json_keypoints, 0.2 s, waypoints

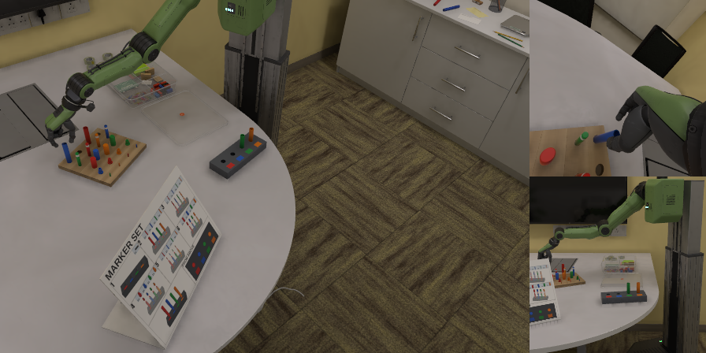R 671 -396 109, 0 0 -100, 84 -54 0, 22, tips 15 21 125, 15 72 125, 7 43 74, -10 40 66. Base. Camera 1591 669 1247, -68 -23 -70, -39 92 8
{"arm": {"points": [670.8, -396.2, 229.5, 653.7, -385.0, 109.4, 688.8, -407.8, 109.5], "thumb": [15.2, 20.9, 124.6], "index": [15.1, 72.1, 125.3], "middle": [6.5, 43.4, 74.3], "ring": [-10.2, 40.5, 65.8]}, "base": [0.0, 0.0, 0.000]}

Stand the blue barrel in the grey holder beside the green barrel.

{"arm": {"points": [664.5, -407.0, 229.1, 654.8, -389.8, 109.5, 681.8, -411.6, 109.2], "thumb": [15.2, 27.9, 123.6], "index": [15.1, 67.1, 124.3], "middle": [6.5, 43.4, 73.3], "ring": [-10.2, 40.4, 64.8]}}
